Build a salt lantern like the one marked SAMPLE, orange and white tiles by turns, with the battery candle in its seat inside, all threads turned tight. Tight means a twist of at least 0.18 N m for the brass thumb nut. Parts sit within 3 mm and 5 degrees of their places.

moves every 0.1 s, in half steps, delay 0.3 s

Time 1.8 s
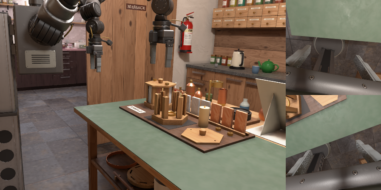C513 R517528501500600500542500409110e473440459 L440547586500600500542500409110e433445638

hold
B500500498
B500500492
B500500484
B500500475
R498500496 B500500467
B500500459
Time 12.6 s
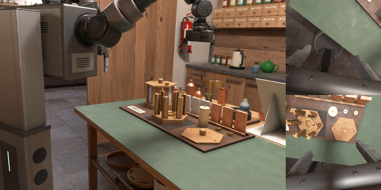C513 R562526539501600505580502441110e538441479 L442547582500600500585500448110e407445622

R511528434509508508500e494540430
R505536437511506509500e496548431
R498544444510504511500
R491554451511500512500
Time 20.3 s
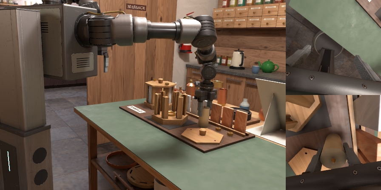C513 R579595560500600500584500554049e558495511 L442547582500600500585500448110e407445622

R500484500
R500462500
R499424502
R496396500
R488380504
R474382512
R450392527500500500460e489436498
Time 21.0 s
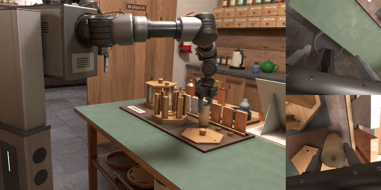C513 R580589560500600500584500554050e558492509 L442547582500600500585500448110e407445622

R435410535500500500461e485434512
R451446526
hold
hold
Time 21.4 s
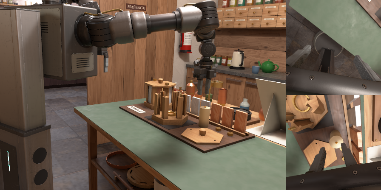C513 R577569561500600501584499554039e557480506 L442547582500600500585500448110e407445622

hold
R508510495499512502540
R514522492499526502540
R528544485499548502540
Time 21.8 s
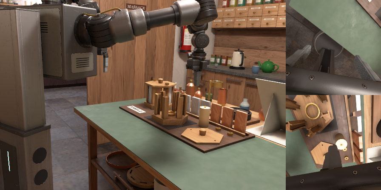C513 R569559565501600501584499554000e555475508 L442547582500600500585500448110e407445622

R543564477500566500540
R549576474500574500540
R543572477500566500534
R528558485500544500500
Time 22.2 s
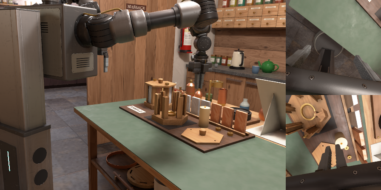C513 R571564564500600500592500540019e556478508 L442547582500600500585500448110e407445622

R513538491501522498500
R503518499501508498500
R500506500
hold
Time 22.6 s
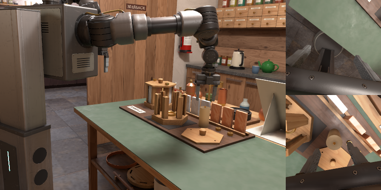C513 R580578559499600500600501498067e557487507 L442547582500600500585500448110e407445622

hold
hold
R497518501
R497538501e500516512
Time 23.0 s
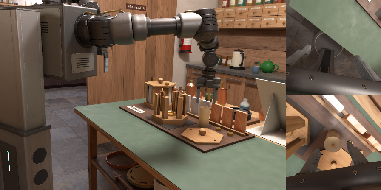C513 R580580559500600500600500494067e558489507 L442547582500600500585500448110e407445622

R497558501e499522516
R500562500e498526518
R500556500e500530512 Le500502500
R500540500501500498460
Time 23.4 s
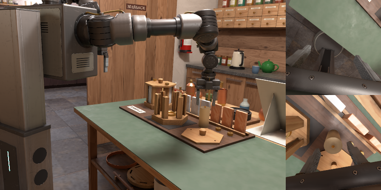C513 R580583559500600500600500494067e558490508 L442547582500600500585500448110e407445622

R498524499500500500460
R499508502500500500460
R498504499500500500460
R498504499500500500490
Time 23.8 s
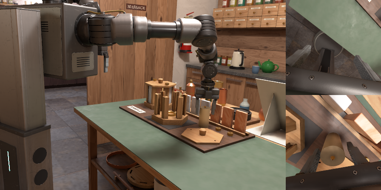C513 R580595559500600500600500494067e558495511 L442548582500600500585500448110e407445622

R500504500500500500490
R500504500500500500490
hold
hold
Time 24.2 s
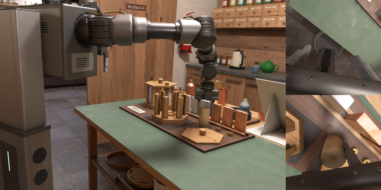C513 R580595559500600500600500494049e558496511 L442547582500600500585500448110e407445622

hold
R500486500
R500466500
R500426500
R497394501
R487376506
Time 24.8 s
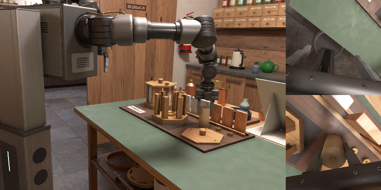C513 R580595559500600500600500494049e558496511 L442547582500600500585500448110e407445622

R474380512e493436493
R448388526e488430504
R422398541e484428518
R400412553e478424531
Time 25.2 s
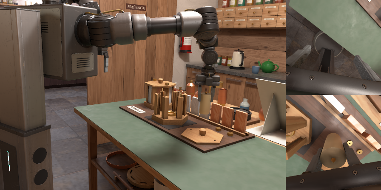C513 R579574560500600501600500494049e558487507 L442547582500600500585500448110e407445622

R387426559e475430543
R382446560e475448551
R384466557e471452557
R401492548e475466555
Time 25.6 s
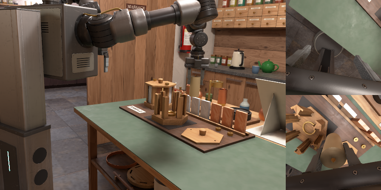C513 R564556568501600500600499494049e555473508 L442547582500600500585500448110e407445622

R427514537e482486548
R458530521
R482532510
R494520501
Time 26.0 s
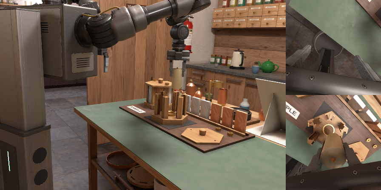C513 R543551578501600500600499494049e549464519 L442547582500600500585500448110e407445622

hold
hold
hold
hold
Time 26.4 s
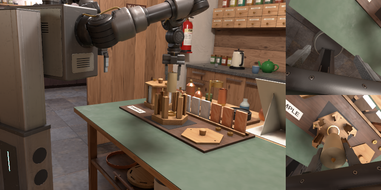C513 R540556580500600500600500494049e549466523 L442547582500600500585500448110e407445622

R500516500
R502538501
R500566500
R500584500
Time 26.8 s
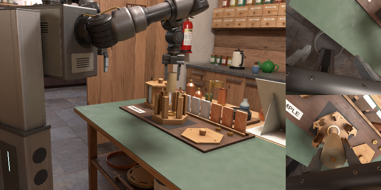C513 R539556580500600500600500494049e549466523 L442547582500600500585500448110e407445622

R498592499
R500588500e506550520
R500572500
R498554499
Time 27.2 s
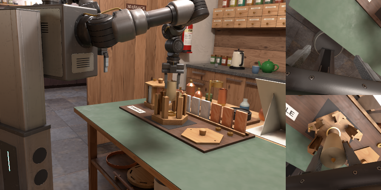C513 R539569580500600500600500494049e550473525 L442547582500600500585500448110e407445622

R498540499e506540502
R500528500e506536499
R501522498
R500516500
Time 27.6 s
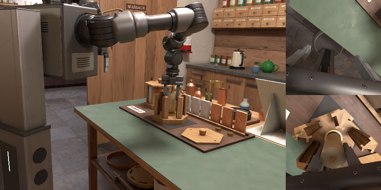C513 R539583580500600500600500494049e551482528 L442547582500600500585500448110e407445622

hold
hold
hold
hold
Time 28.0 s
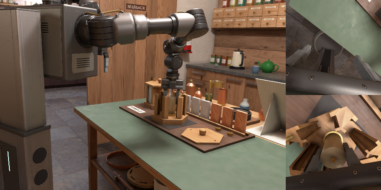C513 R540587580500600500600500494049e552487528 L442547582500600500585500447110e407445622

R498502499500500500513
hold
hold
hold
hold
